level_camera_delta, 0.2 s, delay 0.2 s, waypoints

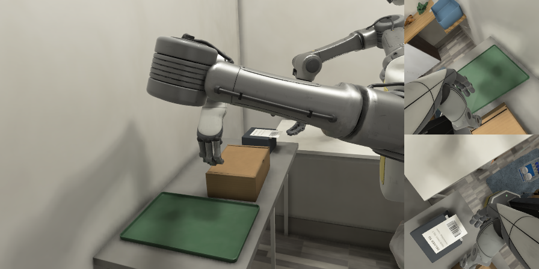R 270 431 1245, -79 61 0, 61 79 -10, 79, tips 11 4 134, 25 98 136, 6 99 135, -12 99 131. L 3 373 886, 18 89 42, 31 -46 83, 54, tips 13 -15 134, 25 -86 135, 7 -85 135, -11 -86 131. Base. Camera 565, -3 34 94, 100 9 0

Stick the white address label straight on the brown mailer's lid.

R514550512494523509500t500499499i500500500m500499500r500501500 L500500500500500500499t500500500i500500500m500500500r500500500 B500500500
